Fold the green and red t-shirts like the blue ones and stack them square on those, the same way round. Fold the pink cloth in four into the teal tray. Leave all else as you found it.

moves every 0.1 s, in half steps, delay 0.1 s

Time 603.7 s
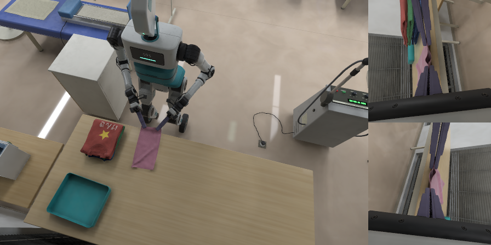C563 R441828405542532415495407463003e390805535 L461828402434531431504593537003e548796509

R497462497503500499500 L501462496
R498450495 L500452494503500499500
R499442491506500500500 L501444492506500500500
R499438487509500499500 L501438487509500499500
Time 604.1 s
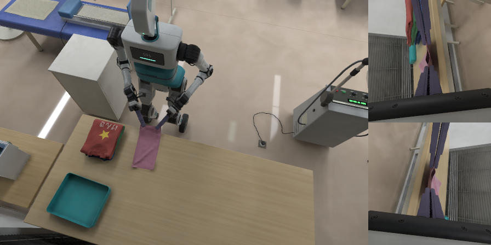C563 R441818404542534416495408460003e394806533 L461817400435533432505592540003e544797511

R496434481510500497500 L498434482509500499500
R495432479511500498500 L496430477511500498500
R496428477513500499500e502510422 L495428474511500498500
R497426473513500499500 L496428473513500499500
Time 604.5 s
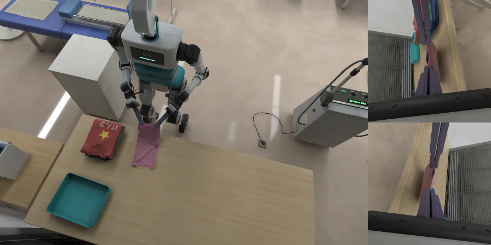C563 R440804400542539418493412454003e397808520 L461804397435539435506588546003e536803502

R496426471516500498500 L496426471516502498500
R494424470518500498500 L496424471519502496500
R495422468520500499500e520478369 L495422468520502497500
R496420466520502497500e504464362 L494420466520502497500
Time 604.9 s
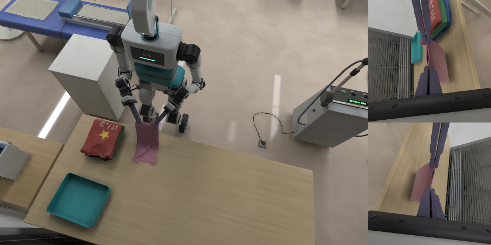C563 R439788394543548424492418444003e400806495 L460788390435547440507582557003e529807474

R495418468520502497500e466446360 L493418467519502496500
R494416472520502497500e439430367 L492418471519504496500e491442340
R490416475518502498500e434416381 L489416472519504496500e523416346
R490414477516502498500e435406396 L489414472517504496500e534400361
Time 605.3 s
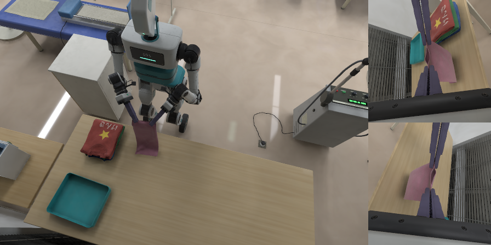C563 R437769387543558431489427432003e390792466 L458770383435557449510573568003e527795439

R486412480517502496500e438398410 L488412476516504498500e532390384
R484414485517504496500e443392427 L486412482516504498500e527388403
R483414494514504497500e449394442 L484414492515504499500e519390424
R480416501511504498500e454398457 L481416499513506499500e510394440
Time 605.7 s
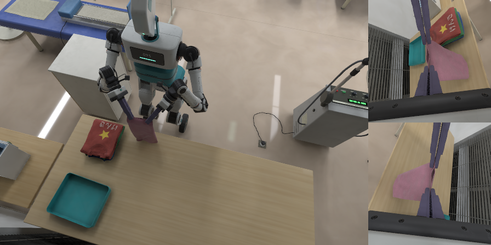C563 R435751383542566438486437424003e377769449 L455751379436565458514563576003e533771417

R472418506511506498500e448400474 L473418504511506500500e506394451
R462422511510506497500e439400487 L462420509509506499500e502392460
R453422516510506497500e433402502 L452422514509506499500e496390466
R449426521510506497500e435404514 L447424516509508499500e489392474
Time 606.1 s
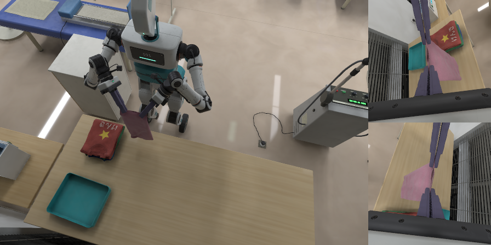C563 R428733385541570441482443420003e365747446 L449734380435569467519556581003e533747408

R456440520508506497500e446424518 L454438514508506501500e486414486
R466458515505504498500e463448518 L464458510506504500500e482446491
R482480508504502500500e481472510 L479478505e482478495
hold
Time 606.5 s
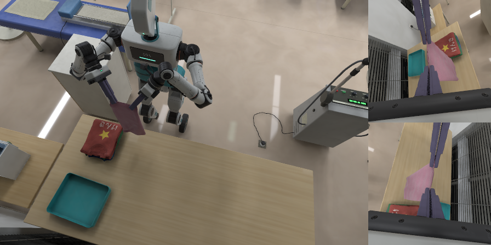C563 R419721389540572444478448418003e356734449 L440722383435571473522551583003e529733405

R500500500
hold
hold
hold
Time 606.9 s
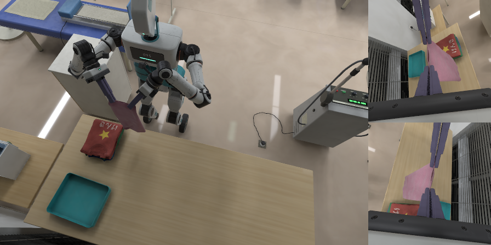C563 R419721389540573444478449417003e356734449 L439722383435571473522551583003e529733405

hold
hold
hold
hold
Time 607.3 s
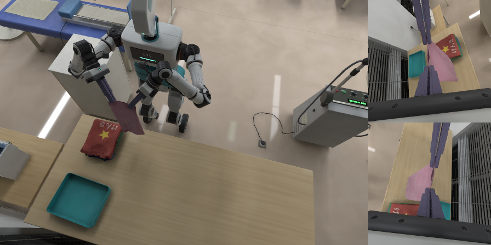C563 R419721389540573444478449417003e356734449 L439722383435571473522552583003e529733405

hold
hold
hold
hold
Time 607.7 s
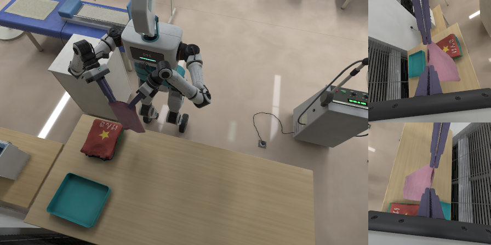C563 R419721389540573444478449417003e356734449 L439722383435571473522552583003e529733405

hold
hold
hold
hold
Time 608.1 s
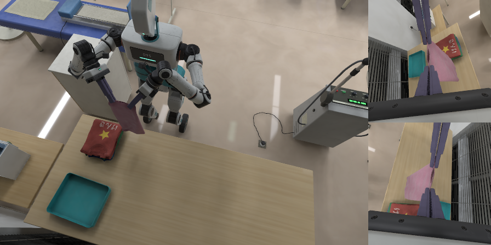C563 R419721389540573444478449417003e356734449 L439722383435571473522552583003e529733405

hold
hold
hold
hold
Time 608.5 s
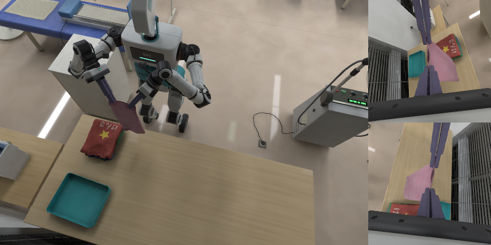C563 R419721389540573444478449417003e356734449 L439722383435571473522552583003e529733405

hold
B500500499
B502500492
B505500481
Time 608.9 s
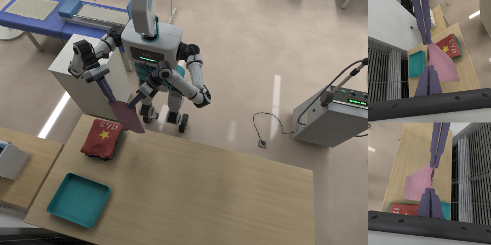C563 R419721389539573444477449417003e356734450 L439722383435571473522552583003e528733405

B509500468
R496500499 L496502499 B512499457
R496500500 B515499446
B517499438
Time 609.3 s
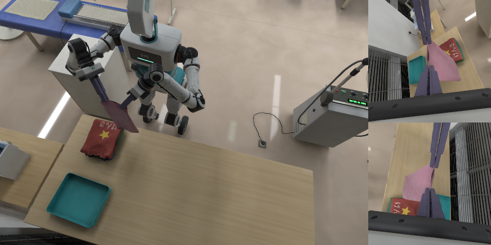C563 R404721390533573440469449420003e347734459 L424722382432571481531551580003e513733392

L497500501 B519499431
B520499427
B521499424
L500500500500502500500 B521499424
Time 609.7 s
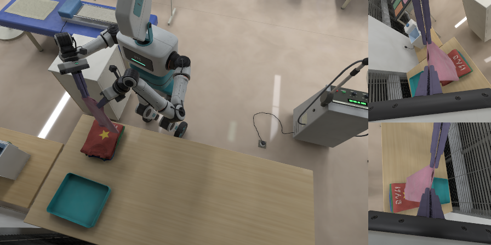C563 R377721397520573434452449429003e336734477 L395722385430571496547551572003e482733376

B520498426
B518498431
R499500502 B517499438
B515500446
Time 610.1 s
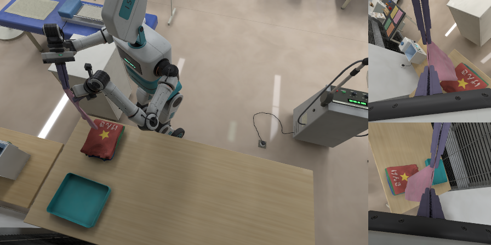C563 R351721411505573432438449441003e328734496 L365722394431571512562551559003e451733367

B512500456
R503500499 L503498499 B509499467
B505499479
B503500491
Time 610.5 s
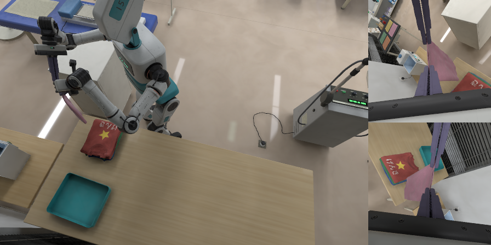C563 R338721420497573432431449449003e326734506 L350722402433571520569551551003e434733365

R503498497 L503500497 B510500499
R501500496 B524500501
L497504497500500500500 B540500501
B549500500
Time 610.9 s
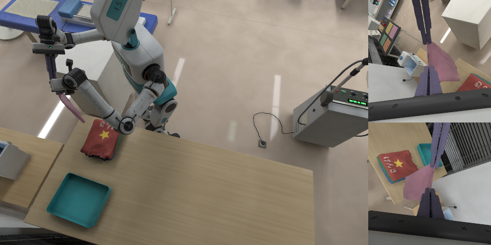C563 R333721417495573432431448449003e319734501 L345721399432571520569552550003e427734359

B550500500
B543500500
B529500500
B512500500
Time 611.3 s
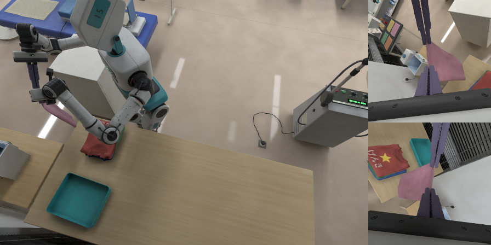C563 R316722404496573432431449449003e304734490 L328722386432571520569551551003e412734348

B502500506
B503500518
L501500498 B508501532
R498504493 L497504492 B513501545
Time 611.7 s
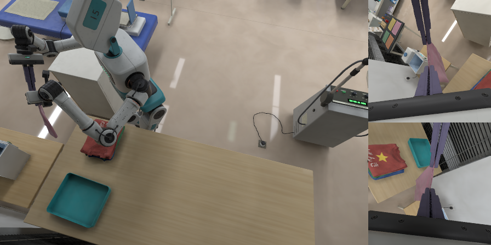C563 R317721400498573431433448447003e301734482 L330721382431571517567552553003e416734346

B516501555
B519501563
L503500499500498500500 B520501569
R499500497 B521501573
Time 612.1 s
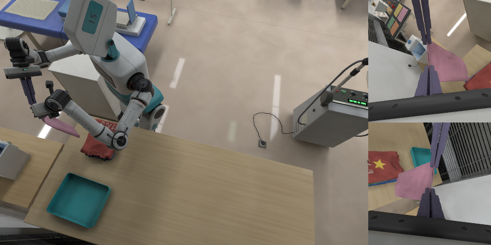C563 R326721377510573432443449436003e296734454 L341722362430571506557552564003e434734342

B522501575
B521501574
R500500500 B520502570
B518502564
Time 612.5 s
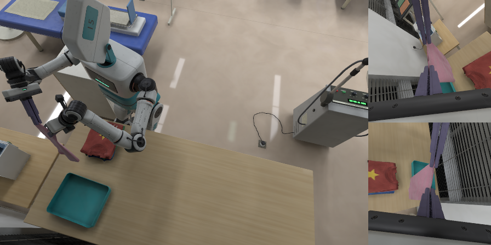C563 R343721351525573436459449425003e296734420 L361722340430571489541552575003e456734341

B516501556
R499500502 L499498502 B513500546
B510500535
L497500501 B506500522
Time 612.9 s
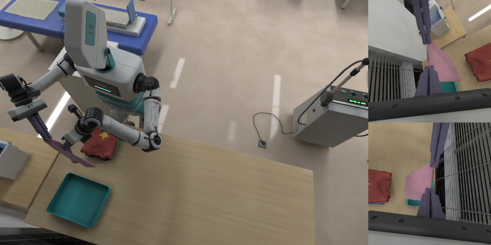C563 R358721335535573441471449419003e301734398 L378722327433571478528552581003e470734343

R497500501 L497500501
R497500503
hold
hold
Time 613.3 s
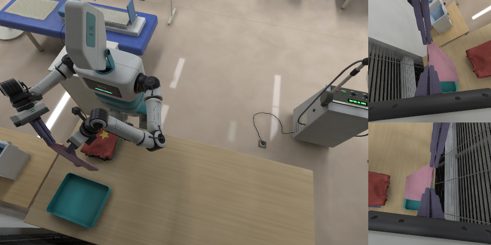C563 R360721333537573442473449419003e301734396 L381722326433571477526552582003e471733344

hold
hold
hold
hold
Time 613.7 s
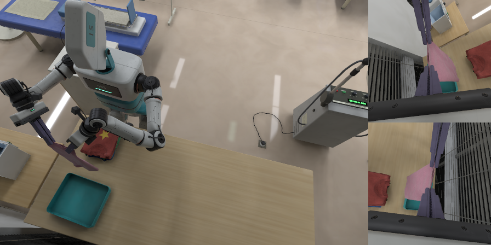C563 R360721333537573442473449418003e301734396 L381722326433571477526552581003e471733344

hold
L500500500
hold
hold
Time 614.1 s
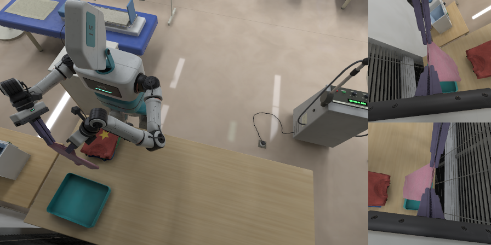C563 R361721333537573442473449418003e301734396 L381722326433571476526552582003e471733344

hold
R503518499e488504510 L503518499
R505538498503498499500e475510520 L504540500503500499500
R506558496505498498500e471516525 L506560496507498498500
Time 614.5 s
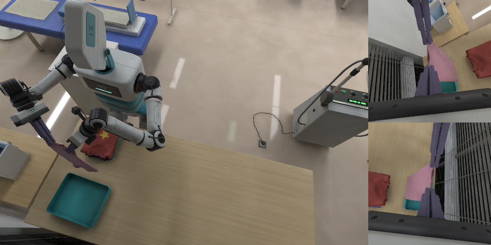C563 R361724333537573442473449418003e298735398 L381724326433571477526552582003e473736344

R505572493508498497500e476526523 L507572494508498497500
R505576493508498497500 L505576493508498497500
R503572493507498498500 L503574493507498498500
R499572491504498500500 L501574492
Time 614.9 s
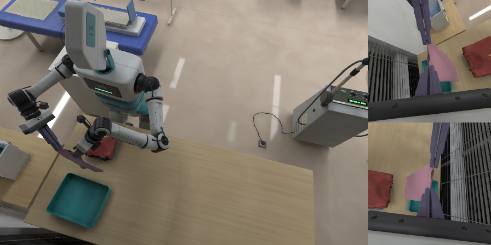C563 R362739332539575447473454416003e295743402 L382740324435573480526546585003e477746346

R497570490 L497570490501500498500
R494562487 L496562488
R494548483 L494550483
R490534470497500501500 L491534469497500501500
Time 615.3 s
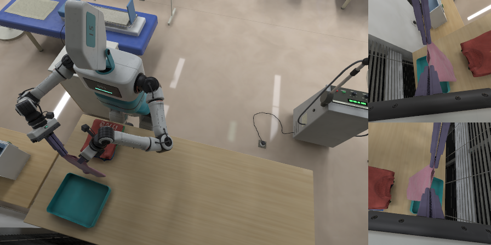C563 R361755328539576448474455415003e294750406 L381755321436574480527545585003e480754349

R487522456495500502500 L487520456495500502500
R484514447495500502500 L483514449
R483512444495500502500 L483514444495500502500
R483516444493500502500 L484514442492498503500
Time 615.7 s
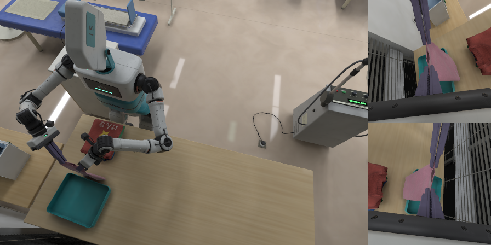C563 R358759318538575445475452416003e295751404 L378759311435573479526548583003e478755348

R482518446491500501500 L485518445490498503500
R483518449490500503500 L485518449490500503500
R484520451490500503500 L484520451492500503500
R484524451490502503500 L485522449492498503500
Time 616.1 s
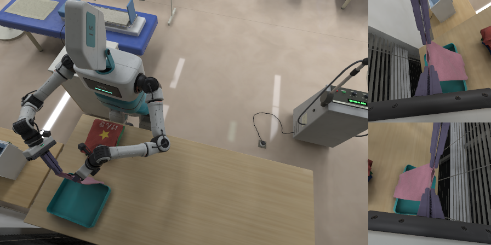C563 R355762307538572442476447419003e298753403 L375763300434570475526553581003e475756348

R484526451492502503500 L484526451490498503500
R484526451492500503500 L484528451490500503500e481516504
R486528452490500503500 L486530452492500503500
R486532454490500503500 L487530454492498503500
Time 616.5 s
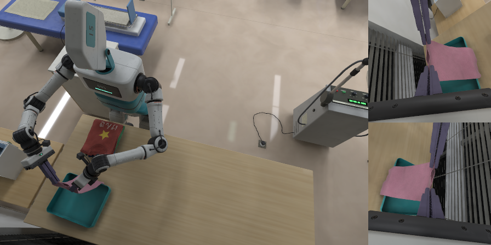C563 R351768297536569437476442422003e301755401 L372769290432567471525558577003e471759349

R487532456491500501500 L487530456490498503500
R488532459493500502500 L486532458493500502500
R487532461495500502500 L487532461495500502500
R487532461495500502500 L489532462495500502500
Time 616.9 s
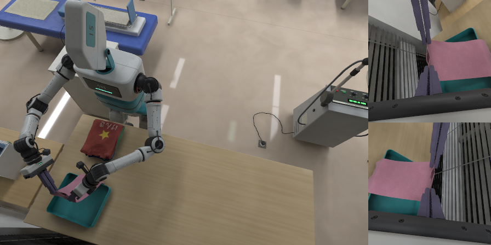C563 R349775287535566434478437425003e304757399 L369776280431565467523562575003e467760349

R488532463 L491532462496498500500
R490532464496502500500 L490532464496498500500
R488532465495502502500 L488532465
R487534467495500502500 L490534466496500500500
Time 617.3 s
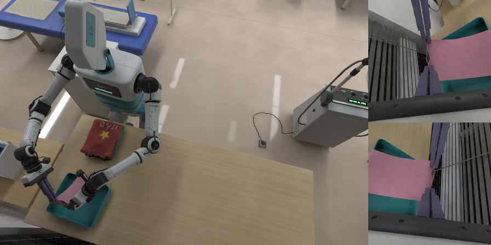C563 R346783279535565432478435427003e309757396 L366783272431563465523565573003e461760349

R489534468496500500500 L491534467495500502500
R491534469 L491534469495500502500
R493534469497502501500 L493534469
R492526476495502502500 L492526476497498501500
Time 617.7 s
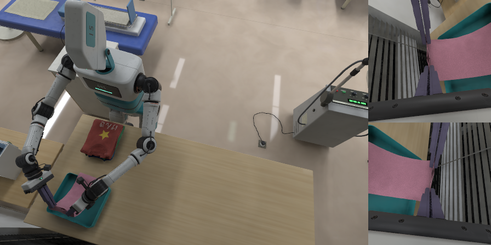C563 R344790272534563431478433429003e314757393 L364791265430561464522567571003e455760349

R493518484 L494520483497498501500
R497510492
hold
hold
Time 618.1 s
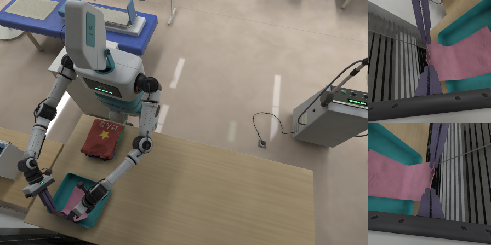C563 R343794269534562429478432430003e317757392 L363794262430561463521568570003e453760349

hold
hold
hold
hold
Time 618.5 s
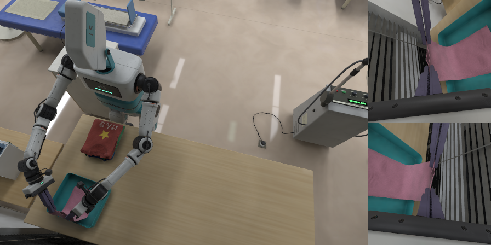C563 R343794269534562429478432430003e317757392 L363794262430561463521568570003e453760349

hold
hold
R503506508 L504506506
R507512516500498500500 L507514516
R510520523 L510520525500498500500
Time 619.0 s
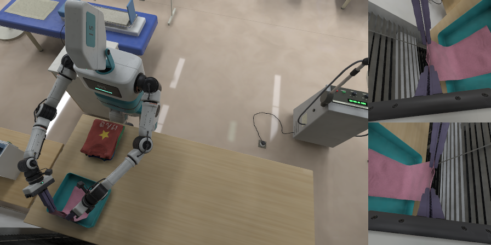C563 R344795270534562429478432430003e315759393 L364795263430561462521568570003e455762350

R513526528503498499500e488530521 L512524530502498501500
R511528532503496499500e489532524 L513528533
R511528532 L512530535503498499500
R511532532 L510532534
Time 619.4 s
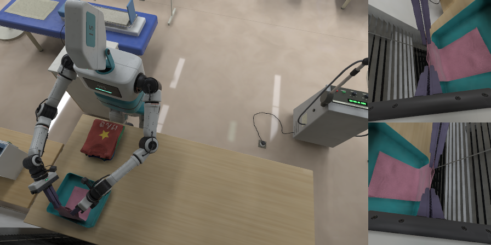C563 R346801277535563431479433429003e312766398 L367801271431562462520567571003e462768353

R511532532500498500500 L510532534
R510532530 L512530530e524532520
R510532530 L510530530499498502500
R508530529500498500500 L508530529
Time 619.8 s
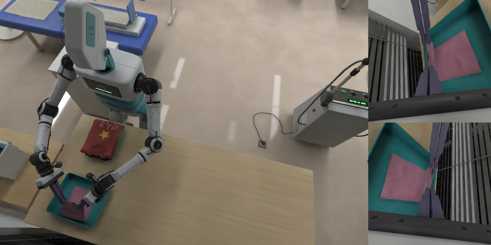C563 R348807283536563431480433429003e309772404 L369807277431562462520567572003e468775357

R507526526 L506528528
R508526524 L506526524
R506526524 L506524524
R506524524 L506524524
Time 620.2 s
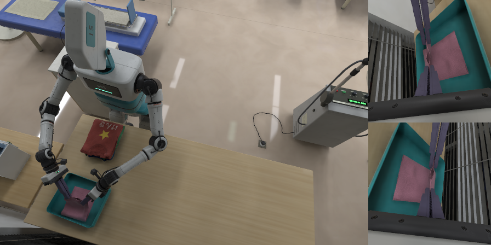C563 R350813289536563431480433428003e307776409 L370813282431561461519567572003e472779360

R507520522 L507522522
R504516517 L505516515
R503512510 L503510510
R502508505 L500506506
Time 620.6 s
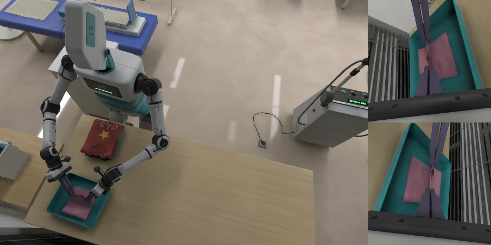C563 R351817293536563431481433429003e306778412 L371817287431561461519567572003e474781362

hold
R500498500 L500500500
hold
hold
hold
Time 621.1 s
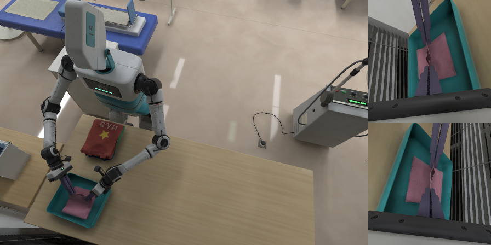C563 R351818294536563431481433428003e306778412 L371818287431561461519567572003e475781363

R500502504 L501502503
R501506509502500501500 L503506510
R503510514 L503510514503500499500
R504512517 L504512517
R504514519503498499500 L504512519
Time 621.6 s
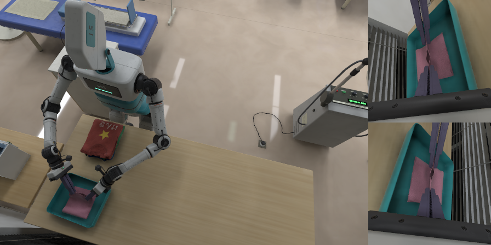C563 R352819296536564432481434428003e305779414 L372819289432562462520566572003e476782364

R502514518 L504514519502498501500
R502514516503500499500 L502514516503498499500
R503514514 L503514514503500499500
R502512511502500501500 L504512512
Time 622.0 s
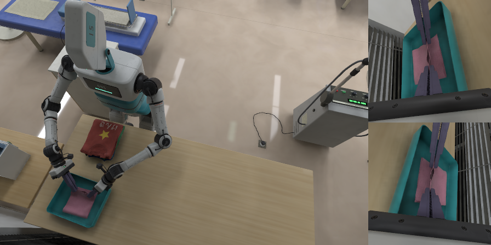C563 R352822299537564433480435427003e304781417 L373822293432563462519565573003e477784366

R502510507 L502510507
R500504504 L500504504
hold
R500500500 L500500500
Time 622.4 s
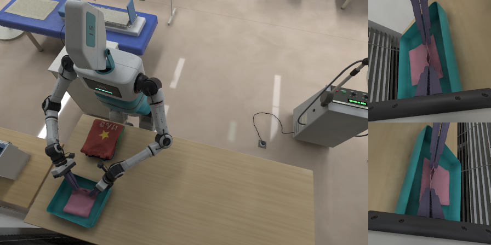C563 R352824301537565433481435426003e304781417 L373824295432563463520565574003e478784366

hold
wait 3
R500500500501500498512 L500498500500500500511
R501498498 L499498497
R499498497
